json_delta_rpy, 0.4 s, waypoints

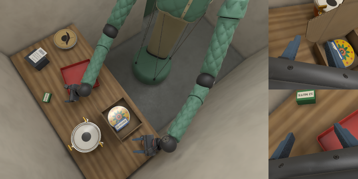R 891 -471 887, 27 -67 -69, -92 -40 3, 90. L 1013 98 1028, 39 -71 -59, -88 -48 0, 56. Base. Camera 986 -14 2002, -29 -3 -96, -40 91 9

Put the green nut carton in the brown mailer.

{"right": {"position": {"x": 64.1, "y": -114.4, "z": -4.4}, "rotation": {"roll": 1.1, "pitch": -1.7, "yaw": -9.6}}, "left": {"position": {"x": -0.1, "y": -0.1, "z": 0.1}, "rotation": {"roll": -0.1, "pitch": 0.0, "yaw": 0.0}}, "base": {"forward": -0.1, "left": 0.0, "turn_left": 0.0}}
